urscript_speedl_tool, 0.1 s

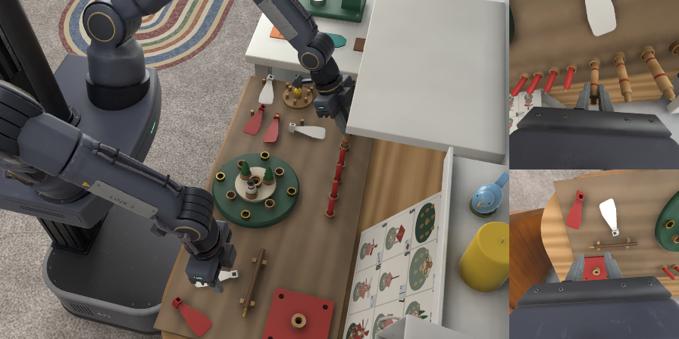R -91 949 437, 13 99 -3, 26 0 97, 37. L 205 1013 864, 39 88 -26, 57 -1 82, 15. Base. Camera 1106, -2 81 59, 100 3 0

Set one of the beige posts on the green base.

speedl(in_tool([0.000, 0.000, 0.000, 0.00, 0.00, 0.00]), a=5) # right
rq_move(168) # right
speedl(in_tool([-0.043, 0.001, -0.079, 0.00, 0.00, 0.00]), a=5) # left
rq_move(232) # left
set_base([0.000, 0.000, 0.00])
